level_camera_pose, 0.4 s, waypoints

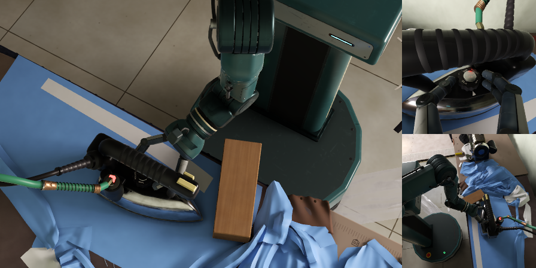R -83 1196 481, -72 46 -52, -65 -19 74, 44, tips 0 -30 122, 10 28 123, -10 29 123. Camera 2045, 1 90 43, 100 -2 0
R479799370428546448435481574044t500500500i500500500m500500500

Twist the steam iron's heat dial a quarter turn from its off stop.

R479799370428546448435481574034t500505500i500495500m500495500
